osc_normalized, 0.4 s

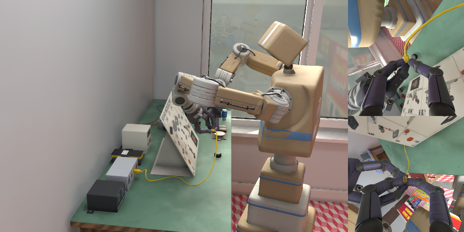R 309 173 174, -15 76 -63, -30 -64 -71, 1, tips 0 -11 129, 0 7 130. L 308 176 185, -41 -54 -73, 41 61 -68, 5, tips 0 12 144, 0 -9 145. Base. Camera -187 1675 785, 39 -86 -33, -91 -41 1

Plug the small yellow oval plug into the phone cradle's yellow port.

[0.000, 0.000, 0.000, 0.000, 0.000, 0.000, 0.88, 0.000, -0.150, 0.099, 0.000, 0.199, 0.157, 0.000, 0.000, 0.000, 0.000, 0.000, 0.000, 1.00, 0.000, 0.000, 0.000, 0.000, 0.000, 0.000, 0.000, 0.000, 0.000]
